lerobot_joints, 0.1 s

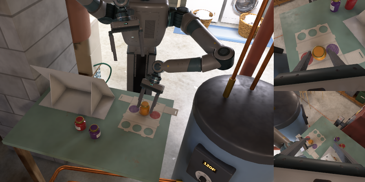R joints 141 30 -114 127 -81 58 73, 526 -63 374, 47 18 -87, 37 -93 0, 128. L joints 85 29 -111 128 38 -68 -95, 546 33 32, 47 -26 -84, -48 -88 0, 74. Torso joints 781. Base. Camera 1425 -8 951, -75 -1 -67, -4 100 3
{"right_j1.pos": 141.2, "right_j2.pos": 29.8, "right_j3.pos": -113.8, "right_j4.pos": 126.9, "right_j5.pos": -81.0, "right_j6.pos": 58.4, "right_j7.pos": 72.5, "right_grip.pos": 100, "left_j1.pos": 85.4, "left_j2.pos": 29.1, "left_j3.pos": -111.4, "left_j4.pos": 127.9, "left_j5.pos": 37.6, "left_j6.pos": -67.5, "left_j7.pos": -95.3, "left_grip.pos": 58, "t1.pos": 781.3, "forward.pos": 0.0, "left.pos": 0.0, "turn_left.pos": 0.0}

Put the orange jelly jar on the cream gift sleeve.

{"right_j1.pos": 141.2, "right_j2.pos": 29.8, "right_j3.pos": -113.8, "right_j4.pos": 126.9, "right_j5.pos": -81.0, "right_j6.pos": 58.4, "right_j7.pos": 72.5, "right_grip.pos": 100, "left_j1.pos": 85.5, "left_j2.pos": 29.2, "left_j3.pos": -111.4, "left_j4.pos": 128.0, "left_j5.pos": 37.7, "left_j6.pos": -67.5, "left_j7.pos": -95.3, "left_grip.pos": 58, "t1.pos": 781.3, "forward.pos": 0.0, "left.pos": 0.1, "turn_left.pos": 0.0}
